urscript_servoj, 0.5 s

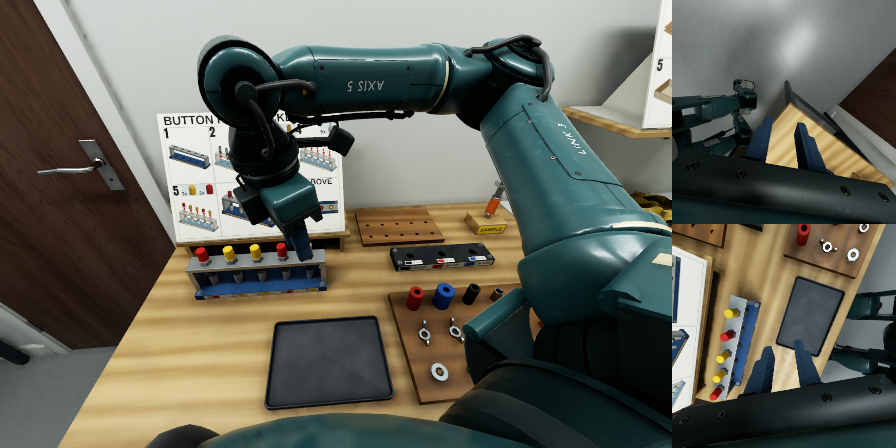R joints 113 34 -90 117 -69 102 -11, 351 -125 248, 1 -16 -99, -100 -8 0, 26. L joints 144 77 -124 125 -71 100 -44, 330 330 238, 1 1 -100, 100 0 1, 29. Torso joints 372. Base. Head -30 39. Camera 103 -43 491, 67 -39 -63, -51 -86 0
servoj([1.9739, 0.5996, -1.5716, 2.0481, -1.2025, 1.7728, -0.1941]) # right
rq_move(194) # right
servoj([2.5088, 1.3420, -2.1583, 2.1763, -1.2320, 1.7367, -0.7726]) # left
rq_move(187) # left
set_torso([0.372])
set_base([0.000, 0.000, 0.0000])
set_head([-0.5300, 0.6798])

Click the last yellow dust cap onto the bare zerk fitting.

halt
